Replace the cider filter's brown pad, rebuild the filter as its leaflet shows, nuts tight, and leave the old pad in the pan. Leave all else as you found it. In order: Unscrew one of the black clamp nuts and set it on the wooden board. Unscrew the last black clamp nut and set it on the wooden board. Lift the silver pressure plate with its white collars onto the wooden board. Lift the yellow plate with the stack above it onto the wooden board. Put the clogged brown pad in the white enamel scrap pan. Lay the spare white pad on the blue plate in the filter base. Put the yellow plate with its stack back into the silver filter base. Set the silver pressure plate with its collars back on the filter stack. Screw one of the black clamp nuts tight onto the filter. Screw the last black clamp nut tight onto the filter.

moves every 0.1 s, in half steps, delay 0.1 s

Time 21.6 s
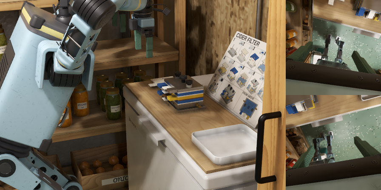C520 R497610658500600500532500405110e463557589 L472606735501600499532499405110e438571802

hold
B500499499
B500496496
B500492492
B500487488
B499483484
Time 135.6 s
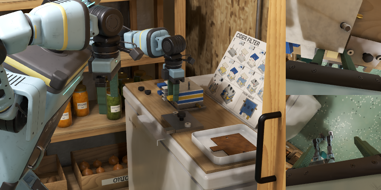C520 R474610538501600500483500402110e411557493 L525668691499600500532500405042e470619744

L500490500
L500476500500500500504
L500454500e504482497
L500438498e507476495
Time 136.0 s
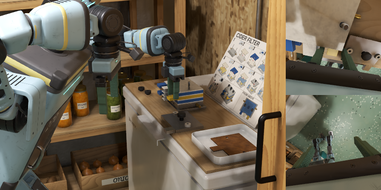C520 R474610538500600500483500402110e411557493 L525664691499600500532500405046e470618744

L502442488
L506460471
L512494449
L515526431
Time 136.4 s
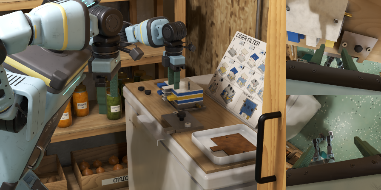C520 R474610538500600500483500402110e411557493 L526653686499600500532500405046e473614742

L516544421
L515546417500500498500
L514544425
L512536435500500498500e538506460
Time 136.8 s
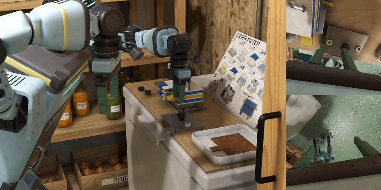C520 R474610538500600500483500402110e411557493 L529662669499600500532501405046e484616733

L509526454
L506516473
L502506488
L499502496
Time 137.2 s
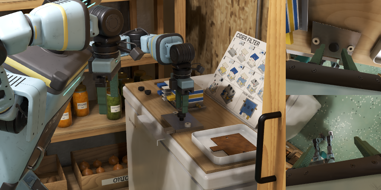C520 R474610538500600500483500402110e411558493 L531668661500600500532500405046e490618726

hold
hold
L500506500500500500497
L500514500
L500524500
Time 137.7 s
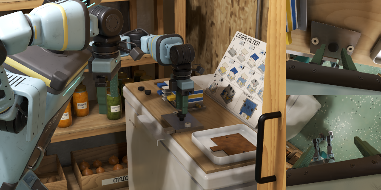C520 R474610538501600500483500402110e411558493 L531668660500600500532500405043e490618726

L500532500
L500528502
L500516502
L500508500
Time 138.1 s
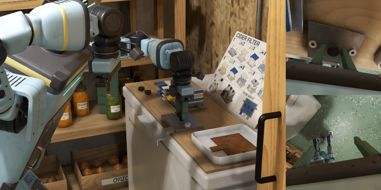C520 R474610538500600500483500402110e411558493 L531674661500600500532500405043e490621726

hold
hold
L500498500500500500460
L500498500500500500460
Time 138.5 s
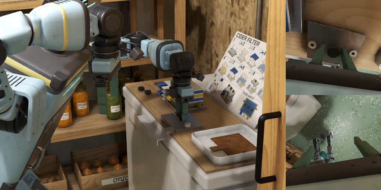C520 R474610538500600500483500402110e411558493 L531675660500600500532500405043e490621726

L500500500500500500461
hold
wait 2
L500488500
L500474500
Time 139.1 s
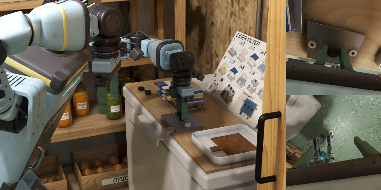C520 R474610538500600500483500402110e411558493 L531675660500600500532500405031e490621726

L504448499
L507424503
L516410512e500458498
L526406522
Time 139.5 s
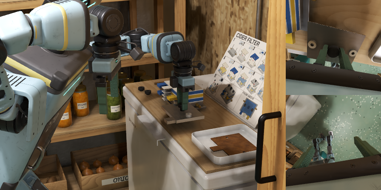C520 R474610538500600500483500402110e411558493 L532663661500600500532500405031e490618726

L538412537
L544424550
L543438566
L539450579
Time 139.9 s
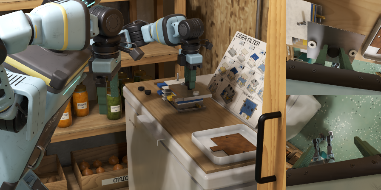C520 R474610538500600500483500402110e411557493 L540645670500600500532500405031e490610726

L526460589
L513466595
L497468598e463490536
L482470594e456490541
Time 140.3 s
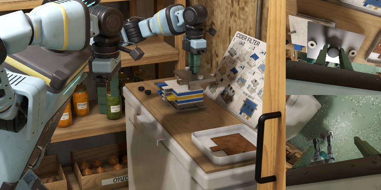C520 R474610538500600500483500402110e411557493 L545638690500600500532500405031e486608730

L469484584
L463500571
L469524549
L480536525
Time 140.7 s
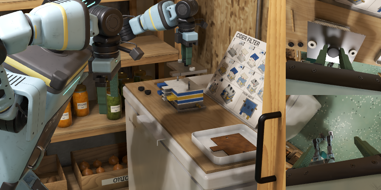C520 R474610538501600500483500402110e411557493 L538636708500600500532500405031e475609740

L489536510
L496524503
L500512500
hold
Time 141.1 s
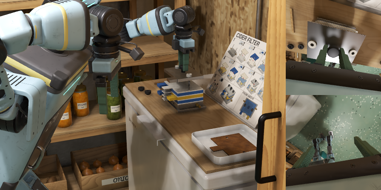C520 R474610538500600500483500402110e411557493 L537644710500600501532501405031e471612743

hold
hold
L498496498498500500500
hold
L498500500
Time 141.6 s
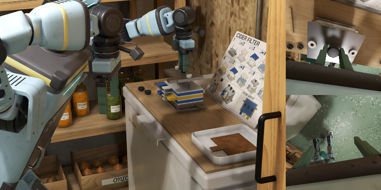C520 R474610538500600500483500402110e411557493 L537644710500600500532500405031e471612743

L498504500
L498506500
L500506498
L500506498
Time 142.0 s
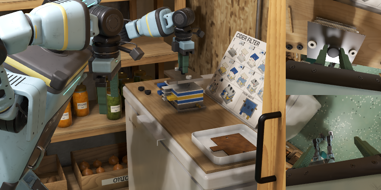C520 R474610538500600500483500402110e411557493 L536646710500600500532500405031e470613744

L500506500
L500504500
L500504500
L498506498
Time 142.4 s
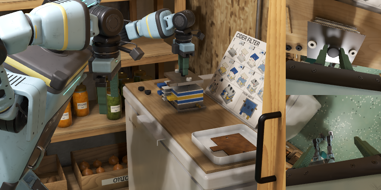C520 R474610538500600500483500402110e411557493 L537648710500600500532500405031e470613744

L498506498
L500506500
L500506500
L500506500
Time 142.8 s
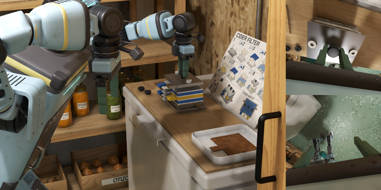C520 R474610538500600500483500402110e411557493 L536650710500600500532500405031e470614744

L498506500
L498506500
L500506500
L500504500
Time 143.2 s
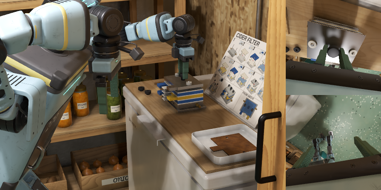C520 R474610538500600500483500402110e411557493 L536652710500600500532500405031e469615744

L500496500500500500500
L500496500498500500500
hold
hold
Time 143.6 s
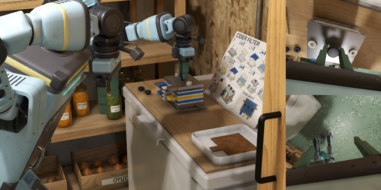C520 R474610538500600500483500402110e411557493 L537652710500600500532500405031e470615744

hold
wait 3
L500496498498500500500
hold
L500498502
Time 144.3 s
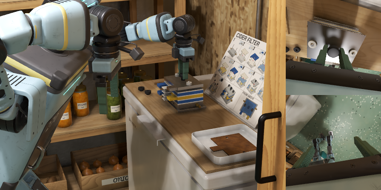C520 R474610538500600500483500402110e411557493 L536652710500600500532500405031e469615744

L498498502
L496498501
L498498498
hold
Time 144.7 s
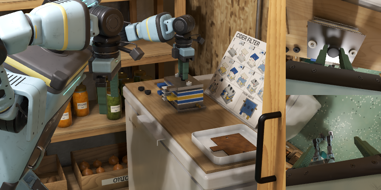C520 R474610538500600500483500402110e411557493 L536652710500600499532499405031e469615745

L500498498
L500500498
hold
L500498500
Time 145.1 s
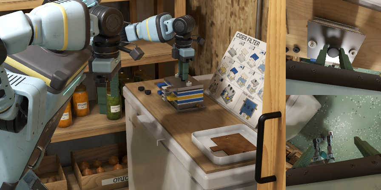C520 R474610538500600500483500402110e411557493 L536653710500600499532499405031e469615745

hold
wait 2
L500498500
L498506500500500500513
hold
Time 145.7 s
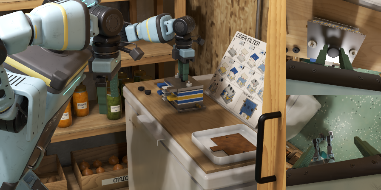C520 R474610538500600500483500402110e411557493 L537654710500600499532499405032e469615745

hold
hold
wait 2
L500490500
L500474500500500500503
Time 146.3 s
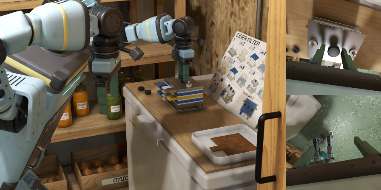C520 R474610538500600500483500402110e411557493 L536654710499600499532499405044e469615745

L500452500
L496440503500496500500
L482448515500492500500
L466468528502488500500
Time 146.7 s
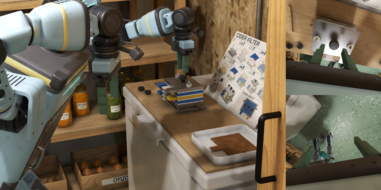C520 R474610538500600500483500402110e411557493 L536643710500600499534499406047e470613744

L448502545502488500500
L438530554500488500500
L432546559500488500500
L430548558500488500500
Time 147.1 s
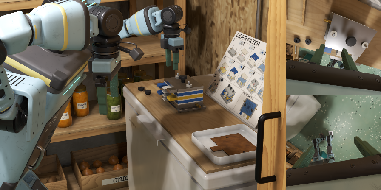C520 R474610538500600500483500402110e411557493 L524645720500600500543500409047e459615750

L430546558500488500500
L432548557500488502500
L434552555500488502500e415512515
L439556550500490500500e419512511
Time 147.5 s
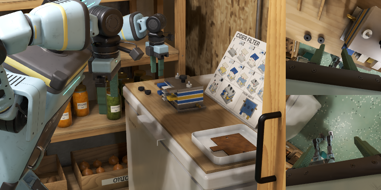C520 R474610538501600500483500402110e411557493 L509656733500600500551500414047e439617756

L457560537500492500500e438512506
L475560522e462504502
L487550510500498500500
L494532503
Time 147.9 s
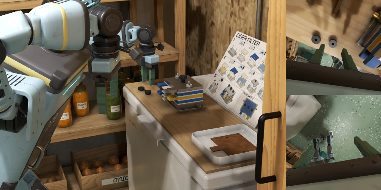C520 R474610538501600500483500402110e411557493 L501669740500600500555500416047e426619757

L498514500
hold
hold
hold
L502506500
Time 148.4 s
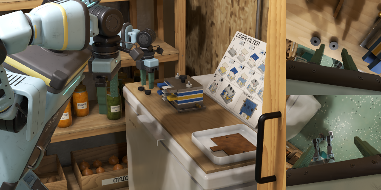C520 R474610538500600500483500402110e411557493 L500672740500600500555500416047e424619757

L502516500
L502526500
L500532500
L500528500
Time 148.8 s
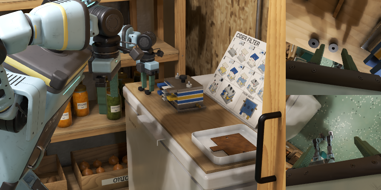C520 R474610538501600500483500402110e411557493 L501676740500600500555500416047e425619757

L500518500
hold
hold
L500500500500500500460
